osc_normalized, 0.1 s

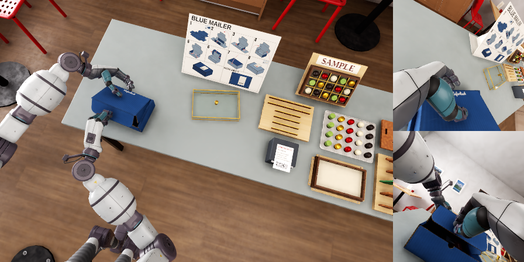R 616 131 938, 76 2 -65, 65 1 76, 0, tips 21 50 154, 30 66 155, 6 69 155. L 780 120 902, -44 -82 -37, -79 15 60, 68, tips 21 -14 153, 30 -103 155, 6 -103 154. Base. Camera 375 -328 1936, 29 6 -96, 29 -96 2

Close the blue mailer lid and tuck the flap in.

[0.027, -0.004, -0.025, 0.000, 0.000, 0.000, 0.99, 0.000, 0.000, 0.000, 0.000, 0.000, 0.000, 0.000, 0.000, 0.000, -0.003, 0.001, 0.001, 0.000, 0.000, 0.000, -0.17, 0.000, 0.000, 0.000, 0.000, 0.000, 0.000, 0.000, 0.000, 0.000, 0.000, 0.000, 0.000]
